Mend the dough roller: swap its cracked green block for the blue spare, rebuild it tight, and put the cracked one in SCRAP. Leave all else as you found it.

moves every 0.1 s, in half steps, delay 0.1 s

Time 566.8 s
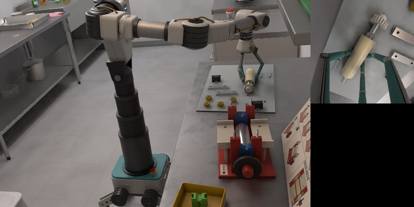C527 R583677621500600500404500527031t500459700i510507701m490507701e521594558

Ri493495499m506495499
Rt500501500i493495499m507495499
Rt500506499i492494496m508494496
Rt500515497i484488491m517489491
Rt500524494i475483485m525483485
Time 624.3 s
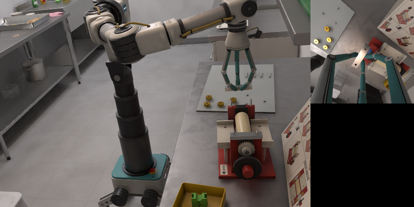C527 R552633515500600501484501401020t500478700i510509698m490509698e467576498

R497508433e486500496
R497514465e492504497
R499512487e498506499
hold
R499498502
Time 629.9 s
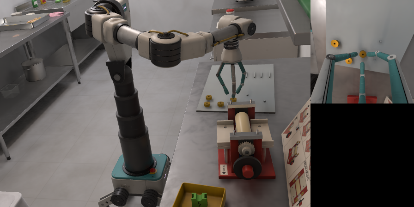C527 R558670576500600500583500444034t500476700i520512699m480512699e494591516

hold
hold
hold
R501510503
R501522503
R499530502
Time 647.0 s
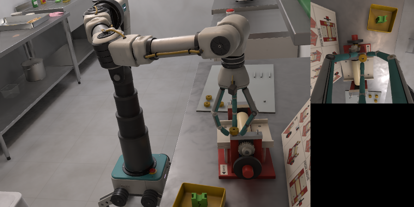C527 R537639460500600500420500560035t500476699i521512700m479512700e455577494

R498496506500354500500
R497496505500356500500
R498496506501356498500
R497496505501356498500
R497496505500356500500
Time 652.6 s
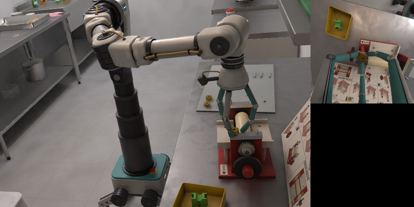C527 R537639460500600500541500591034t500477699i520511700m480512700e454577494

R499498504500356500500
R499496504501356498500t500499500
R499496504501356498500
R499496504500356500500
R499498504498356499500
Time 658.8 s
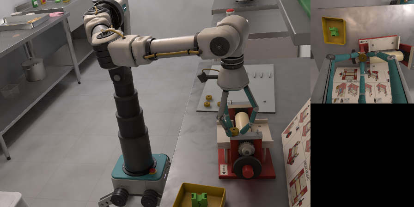C527 R537640460500600500564500577032t500479698i519512699m480512700e454577494

R499496504500364500500
R499496504500364500500
R499496504500362500500
R499496504501362498500
R499496504501362498500
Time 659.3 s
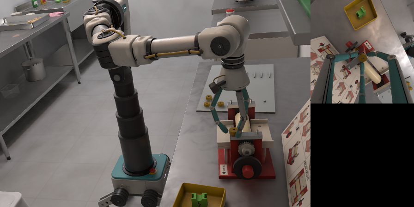C527 R537639460500600500470500595034t500477699i520512699m479512700e455577494

R498496503500362500500
R497496505500362500500
R498496506500364500500
R498496506500364500500
R498496503501364498500
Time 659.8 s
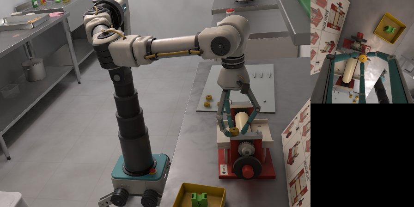C527 R537639460500600500404500526034t500477699i520512699m479512700e455577494

R497496505501362498500e500494500
R497496505500362500500
R497496505500362500500
R497496505500362500500
R498496503500362500500
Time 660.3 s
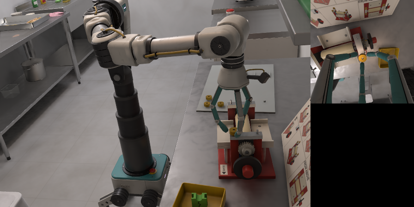C527 R537639460500600500432500427034t500477699i520512699m479512700e454576494

R496496502500370500500t500503500i498498500m503498500
R496496502500406500500t500505500i496497500m505497500
R497496505500446500500t500505500
Rt500505500i496498500m505497500
Rt500505500i499500500m501500500
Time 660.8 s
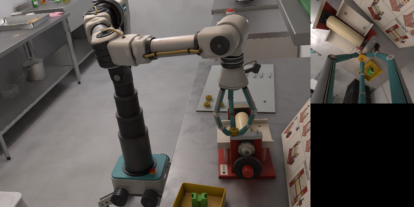C527 R537639460500600500497500400026t500482699i517510700m483509700e454576494

R498498503t500501500i498499499m502499499
Rt500506498i490494497m510494496
Rt500512495i483490493m519489492
Rt500516494i478488491m523487491
R498496503500524500500
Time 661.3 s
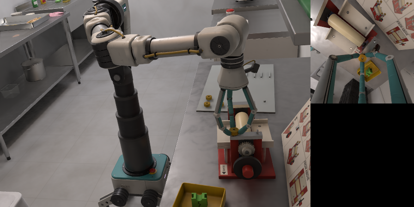C527 R537639460500600500498500400021t500484699i516508699m485509699e454576494

R498496503500566500500
R499496502500604500500i479490492
R501496503500626500500m521487491
R501496503498634499500
R501496503498636499500
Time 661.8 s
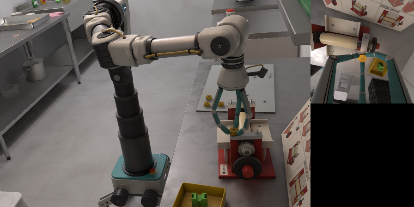C527 R537640460500600500436500423021t500485699i516508699m485509699e454577494

R499496502498638499500
R499496502500638500500i478491492m520486492
R499496502500638500500e506494502
R499496502500636500500
R499496502498636499500
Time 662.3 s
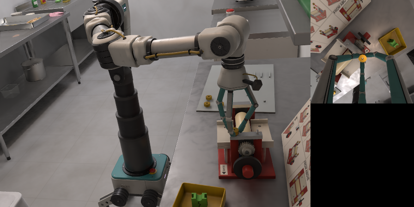C527 R537640460500600500400500502021t500485699i515509699m485509699e454577494

R499496502498638499500
R498496503498638499500
R498496503500638500500
R498496503500638500500
R498496503500638500500
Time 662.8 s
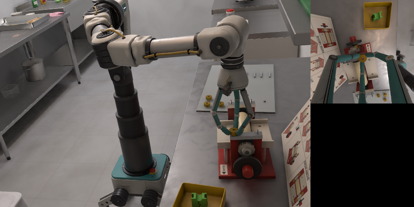C527 R537640460500600500456500590021t500485698i515509699m485509699e454577494

R498496503500636500500
R498496503500636500500t500514495i478491492m521486491
R498496503500636500500
R498496503500638500500
R498496503499638502500
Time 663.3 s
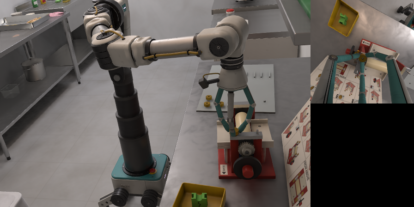C527 R536640460500600500550500586021t500485698i515509699m485509699e454577494

R498496503499638502500
R499496504499638502500
R498496503498638499500e500496500
R498496503498614499500
R498496503498572499500i476494492
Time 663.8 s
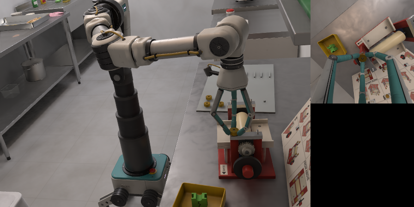C527 R536640460500600500600500507021t500485698i517507699m486510699e453577494

Rm519484491
R498496503500510500500
Ri475497491m518482491
hold
Rt500511497i482495494m514486494
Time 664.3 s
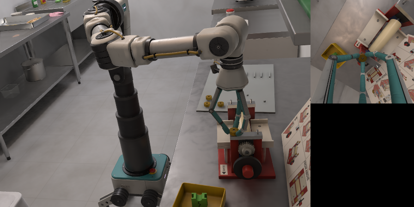C527 R536640460500600500600500493021t500485698i517507699m486510699e453577494

Rt500504499i493499498m505496498
R498494503500500500500t500499500i501500500m500501500
R498476503500496500500t500499500m499501500
R499458509500488500500t500498500i501501500m498500500
R498442528500458500500t500498500i501501500m498500500
R497440555500424500500t500496500i503503500m496502500
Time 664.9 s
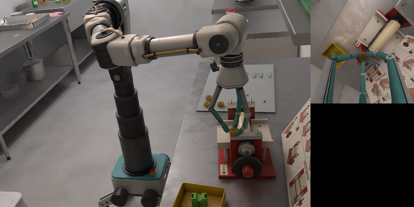C527 R536637460500600500600500496025t500483699i519507699m485511699e454576494

R497450587500398500500t500496500i502503500m496501500
R495464612500384500500t500496500
R496482632500380500500i500502500
R495496641500380500500
R496506646502384501500
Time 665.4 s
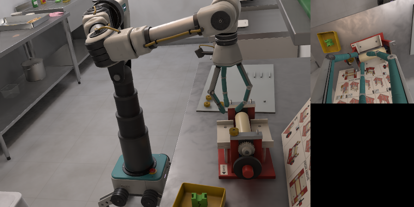C527 R536628480501600499574500567034t500477699i521511699m480512699e449575493

R496512646502388501500t500500501
R496518646502390501500
R496522644502392501500e515506503
R496526644502394501500e521504504
R496528644502396501500
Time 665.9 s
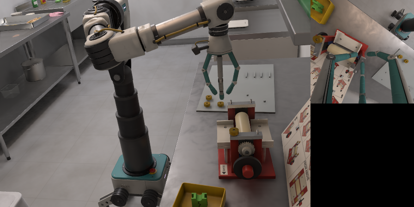C527 R536631507500600499510501599035t500477700i521512699m480512699e450576493

R496532644502396501500
R496536644502396501500
R495540641502398501500
R496542639502398501500
R496544639502398501500
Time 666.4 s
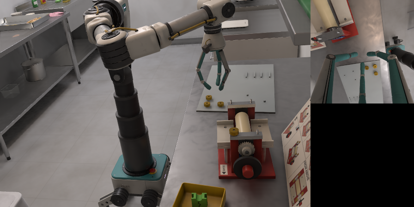C527 R535639537500600499439500579035t500477700i521512699m480512699e459578495

R496548639501396498500e564518526
R496552636501396498500
R495558634501394498500
R496564629502392501500
R496570625502390501500
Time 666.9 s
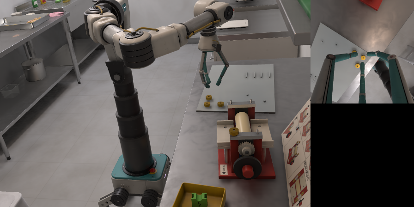C527 R535651568500600499400500507035t500477700i521512699m480512699e478584504

R497578613502392501500
R496580596501398498500
R496572567501416498500e535530530
R498558539501438498500
R498534518501464498500
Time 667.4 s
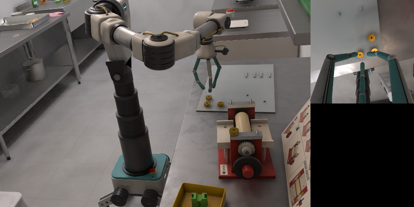C527 R534666587500600500418500443035t500477700i521512699m480512699e489591512

R497516508
hold
hold
R499498502500500500500
hold
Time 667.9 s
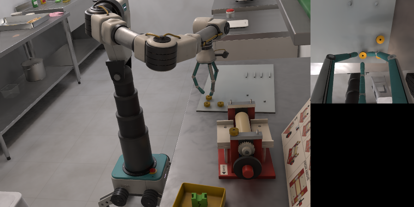C527 R534671589500600500428500431035t500477700i521512699m480512699e489592513

R499504502
R499516502
R499526502
R499530502
R498524503t500506500i496498500m504497500
R498514503
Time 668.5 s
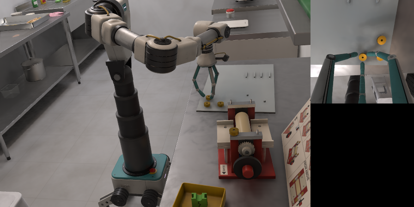C527 R534675589500600500428500431034t500477700i521512699m480512699e489594513

Rt500506500i496498500m504497500
R499500502t500506500i500501500m504497500
Rt500506500m500499500
Rt500504498i495497498m505497498
Rt500509496i486491495m512492495
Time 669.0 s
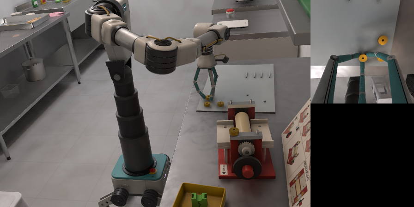C527 R534676589500600500428500431025t500485700i519511699m483510700e489595513

Ri488492496m514491495
Rt500510496i487494496m515491494
Rt500511496i486494496m517491494
Rm517490494
R499498502
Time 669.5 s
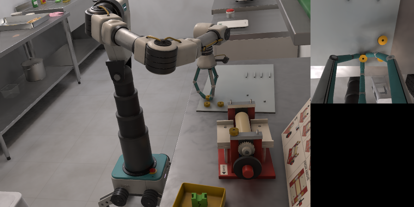C527 R534676589500600500428500431022t500486698i516510699m484510699e489595513

Ri485493495m518489493
Ri484492495
hold
Rt500511496m519488492
Rt500512496i483493494m520488492
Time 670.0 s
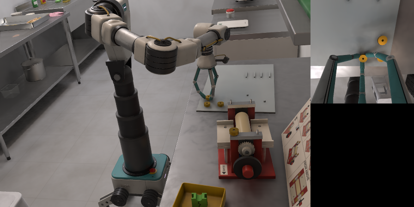C527 R534676589500600500428500431021t500486698i516510699m484509699e489595513

R499496502
R497480501500496500500t500513496i482492494m521488492
R493462496500492500500
R479444477500482500500
R462434453499472502500i482491493
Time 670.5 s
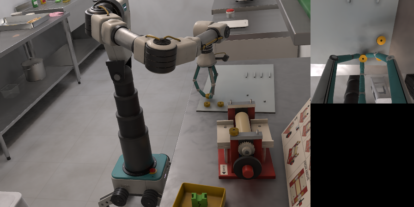C527 R534672588500600500431500428021t500486698i515510699m483509699e488593512

R449430425499466502500t500514495i481490493m523488491
R441430408500464500500
R443434395500464500500
R446438390500464500500
R454442385499464502500
